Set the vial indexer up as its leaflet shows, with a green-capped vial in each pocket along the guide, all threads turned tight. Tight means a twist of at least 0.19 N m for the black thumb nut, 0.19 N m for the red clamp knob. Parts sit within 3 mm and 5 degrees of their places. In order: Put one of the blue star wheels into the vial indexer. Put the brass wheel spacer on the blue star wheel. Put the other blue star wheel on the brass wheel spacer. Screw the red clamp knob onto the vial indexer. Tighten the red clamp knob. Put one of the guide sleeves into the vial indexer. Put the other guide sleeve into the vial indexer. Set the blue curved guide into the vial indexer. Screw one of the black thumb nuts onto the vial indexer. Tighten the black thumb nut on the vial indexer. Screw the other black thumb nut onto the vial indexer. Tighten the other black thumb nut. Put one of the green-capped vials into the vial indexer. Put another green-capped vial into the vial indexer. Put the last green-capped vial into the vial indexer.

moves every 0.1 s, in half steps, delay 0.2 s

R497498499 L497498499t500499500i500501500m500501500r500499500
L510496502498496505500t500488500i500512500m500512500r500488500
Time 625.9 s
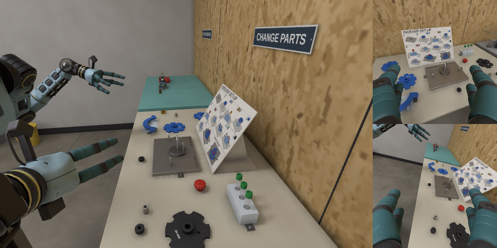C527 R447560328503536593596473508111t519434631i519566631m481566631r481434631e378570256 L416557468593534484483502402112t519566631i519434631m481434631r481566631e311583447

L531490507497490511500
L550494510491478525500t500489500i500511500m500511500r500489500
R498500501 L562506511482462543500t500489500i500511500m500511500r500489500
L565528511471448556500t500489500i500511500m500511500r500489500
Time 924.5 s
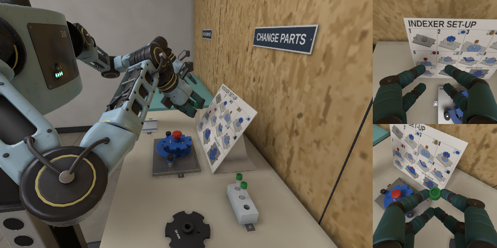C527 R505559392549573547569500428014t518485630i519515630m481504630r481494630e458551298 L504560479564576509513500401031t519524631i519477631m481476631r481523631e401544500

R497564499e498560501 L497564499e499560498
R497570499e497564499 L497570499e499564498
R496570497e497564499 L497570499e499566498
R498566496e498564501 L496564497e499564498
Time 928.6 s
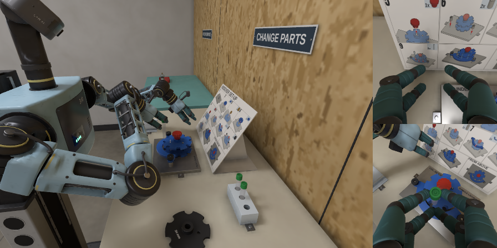C527 R470591432546574549573500432014t518486630i519516631m481504630r481494630e466590343 L504607480564577509513500401031t519524631i519477631m481476631r481523631e401590499

R496504500
hold
hold
hold
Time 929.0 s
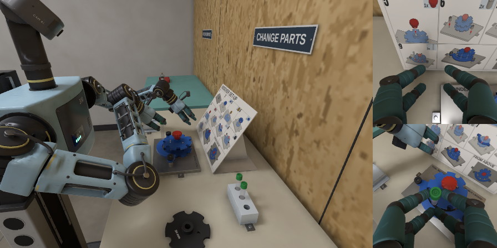C527 R469592433545574550574501432014t518486630i519516631m481504630r481494630e466591343 L504607479564577509513500401031t519524631i519477631m481476631r481523631e401591499

R500502500498500496500
R501506502496500493500
R499512503495500491500
R498516501
R497518499
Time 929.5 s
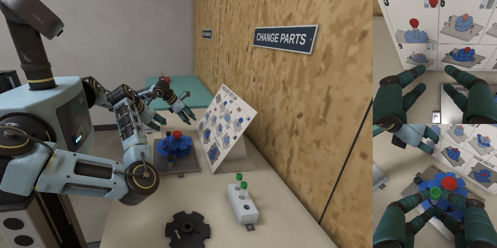C527 R469593433547573549574498432014t518486630i519516631m481504630r481494630e466591344 L504607479564577509513500401031t519524631i519477631m481476631r481523631e401591499

R499520498
R499526498
R499534498
R498538496e498510483
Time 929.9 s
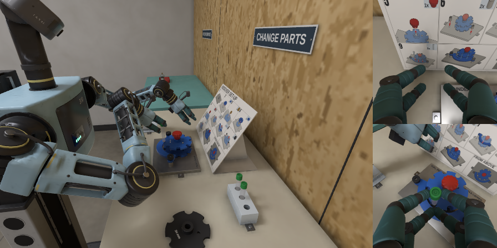C527 R469596433548573548573496432014t518486630i519516631m481504630r481494630e466591343 L504607479564577509513500401031t519524631i519477631m481476631r481523631e401591499

R498540496
R498542496
R498542496
R499542498
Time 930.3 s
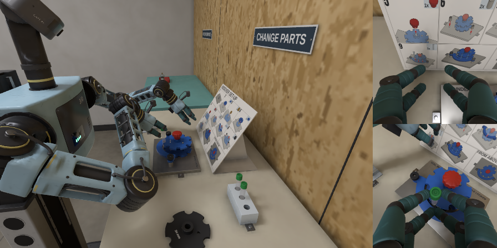C527 R469602433548573548573496432014t518486630i519516631m481504630r481494630e465593341 L504607479564577509513500401031t519524631i519477631m481476631r481523631e401590499

R497540499
R496532497
R496524497
hold
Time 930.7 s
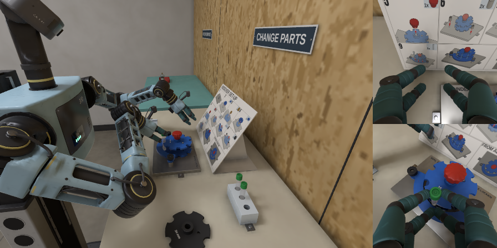C527 R469609433548573548573496432014t518486630i519516631m481504630r481494630e464596339 L504607479564577509513500401031t519524631i519477631m481476631r481523631e401590499

hold
R499502498
hold
hold
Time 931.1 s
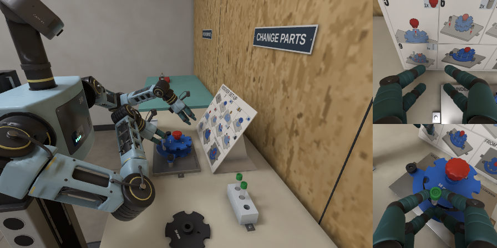C527 R469611433548573548574496432014t518486630i519516631m481504630r481494630e463597338 L504607479564577509513500401031t519524631i519477631m481476631r481523631e401590499

hold
Rt500505498i500490496m500491496r500509496
Rt500499500i500499500m500501500r500501500
Rt500498500i500502500m500502500r500498500
Rt500496500i500504500m500504500r500496500
Rt500492500i500508500m500512500r500487500
Rt500491501m500514500
Rt500497501i500502500r500490500
Rm500507500r500494500
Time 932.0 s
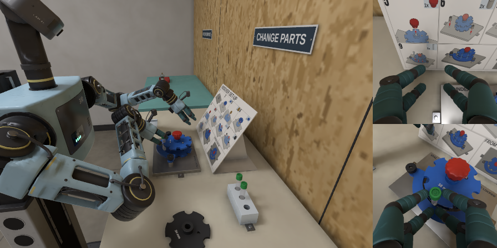C527 R469611433548573548574496432025t518480630i519522631m481512631r481487631e463597338 L504607479564577509513500401031t519524631i519477631m481476631r481523631e401590499

hold
Rm500503500
hold
hold
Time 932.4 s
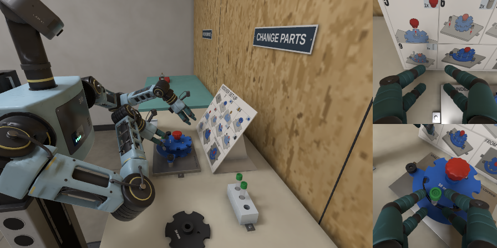C527 R469611433548573548574496432027t518478631i519522631m481521631r481478631e463597338 L504607479564577509513500401031t519524631i519477631m481476631r481523631e401590499

R493476490
R488452481e511484503 L499498494t500499500i500501500m500502500r500498500
R494424458500502500500e518478495 L505492475500502500500m500501500r500499500
R509410435500506500500e524474481 L513484448500504500500
R531414405499512503500m500499500e524480456 L524476413499510498500
R554424384499520503500e523484436 L535472382499518498500
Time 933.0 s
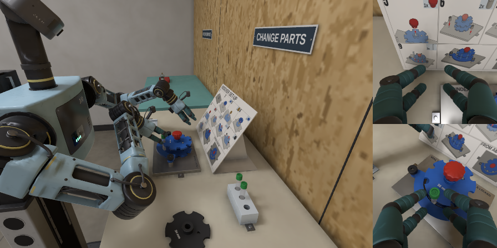C527 R468603430548573548573496432027t518478631i519522631m481522631r481478631e465594337 L504606478564577508513500401030t519523631i519477631m481477631r481522631e403591499

R571442368499526503500e516490419 L540470362501528497500
R581456361499532503500e510494407 L543470349501536497500
R583468357499534503500e502496400 L544474346500542496500
R585478356498536501500e495496395 L545478344500544496500
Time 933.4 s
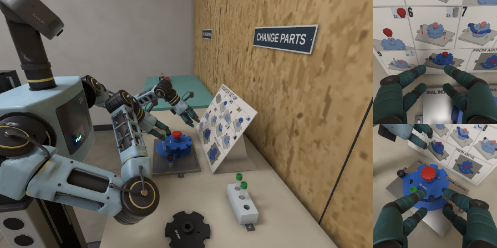C527 R475593416551574545568498427027t518478631i519522631m481521631r481478631e468593330 L509603464565576504506500400029t519523631i519478631m481477631r481522631e413594495

R586486354498536501500e486496390 L544482342499546494500
R588494353498536501500e476496389 L544484342497546495500
R588504353499536503500e466496387 L544486342497546495500
R586510354499538503500e459494386 L544488342498546496500
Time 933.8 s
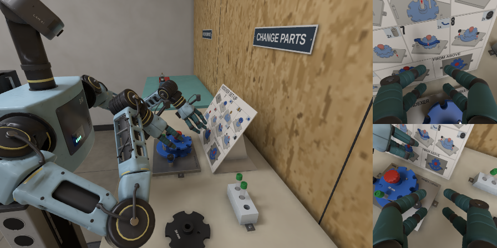C527 R488589395557574536554499416027t518478631i519522631m481521631r481478631e467592314 L516600440565575490484500401029t519523631i519478631m481477631r481522631e427596486

R584520354499538503500 L545492344498546496500
R582528355499536503500 L544494342497546495500
R581540356499536503500 L543500344497544495500e564484410
R578550360498534501500 L543504344495542496500e557482407
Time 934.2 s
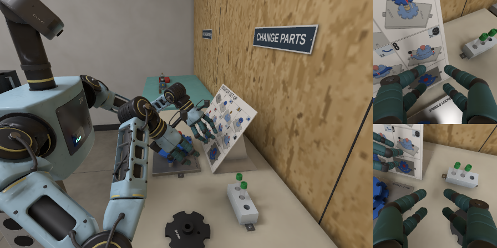C527 R503591370561576523536500407027t518478631i519522631m481521631r481478631e459592292 L524598413561574472458500409029t519523631i519478631m481477631r481522631e442595471

R575560366500530500500 L543512349495536496500e550482402
R568566376500524500500 L541520359496530497500e542480404
R556562396500516500500 L535530389498520496500
R542552421 L527536423
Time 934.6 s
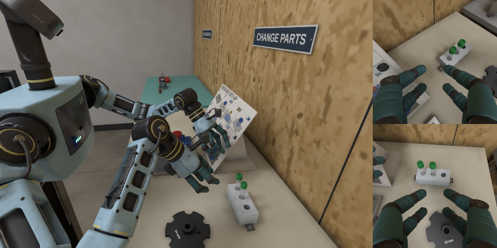C527 R516599348563577513519501402027t518478631i519522631m481521631r481478631e449590279 L531599389555573459440500420029t519523631i519478631m481477631r481522631e451592456

R524532451 L516530458
hold
R503506492499502498500 L501510497497500499500
hold
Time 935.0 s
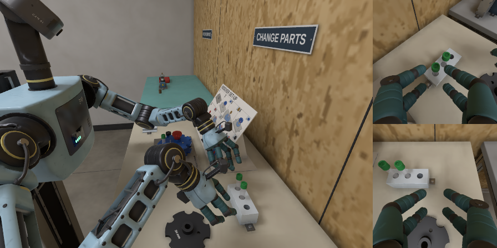C527 R523606336563577510514501401027t518478631i519522631m481521631r481478631e443589274 L535604376553572455435501424029t519523631i519478631m481477631r481522631e453591449

R498500501
hold
hold
hold
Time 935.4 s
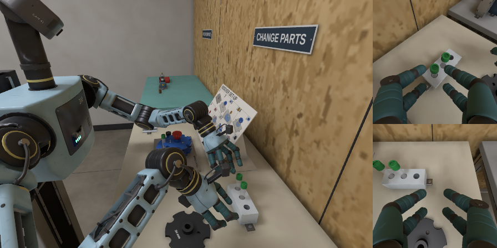C527 R523607335564576509514500401027t518478631i519522631m481521631r481478631e443589273 L536605376553572455435500424029t519523631i519478631m481477631r481522631e453591449

R497498504 L497498504
R497498506 L498498505
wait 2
R497498504
hold
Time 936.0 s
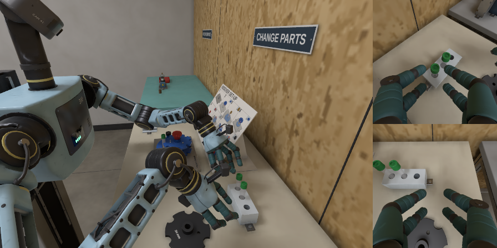C527 R523607336564576509514500401027t518478631i519522631m481521631r481478631e443589274 L536605376553572455435500424029t519523631i519478631m481477631r481522631e453591449

hold
L503518496
L507536492
L510546488
R498498501 L508540489
